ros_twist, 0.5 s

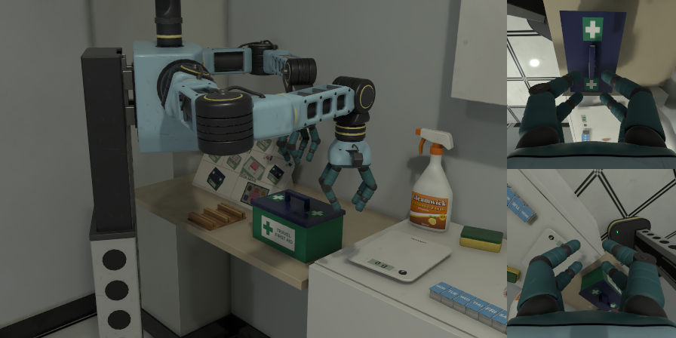R 375 -371 252, 0 0 -100, -99 17 0, 29, tips 19 -23 131, 19 23 131, -19 23 131, -19 -23 131. L 372 -26 248, 0 -1 -100, 87 48 -1, 25, tips 19 21 131, 19 -21 131, -19 -21 131, -19 21 131. Base. Camera -28 -1387 669, 19 93 -31, 98 -20 0

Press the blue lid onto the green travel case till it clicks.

right_twist: {linear: {x: 0.000, y: 0.000, z: 0.000}, angular: {x: 0.00, y: 0.00, z: 0.00}}
right_gripper: {position: 0.029}
right_thumb: {thumb_x: 0.000, thumb_y: 0.000, thumb_z: 0.000}
right_index: {index_x: 0.000, index_y: 0.000, index_z: 0.000}
right_middle: {middle_x: 0.000, middle_y: 0.000, middle_z: 0.000}
right_ring: {ring_x: 0.000, ring_y: 0.000, ring_z: 0.000}
left_twist: {linear: {x: 0.000, y: -0.001, z: 0.000}, angular: {x: 0.00, y: 0.00, z: 0.00}}
left_gripper: {position: 0.026}
left_thumb: {thumb_x: 0.000, thumb_y: 0.000, thumb_z: 0.000}
left_index: {index_x: 0.000, index_y: 0.000, index_z: 0.000}
left_middle: {middle_x: 0.000, middle_y: 0.000, middle_z: 0.000}
left_ring: {ring_x: 0.000, ring_y: 0.000, ring_z: 0.000}
cmd_vel: {linear: {x: 0.000, y: 0.000}, angular: {z: 0.000}}
